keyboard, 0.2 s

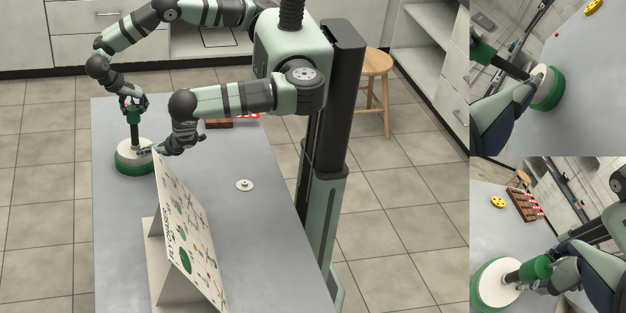R -273 1079 1609, 1 100 -1, 94 -1 33, 38, tips 12 11 105, 20 62 106, 5 60 105, -8 34 54. L -182 1245 1549, -6 100 4, 81 7 -58, 25, tips 47 -87 62, 23 -120 82, 4 -129 86, -15 -122 82. Base. Camera 1292, 2 61 79, 100 -4 0

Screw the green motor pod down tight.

R> a1 f1 e15 x16 thumb 0 1 0 index 0 -2 -1 middle 0 -1 -1 ring 0 0 -1 L> x15
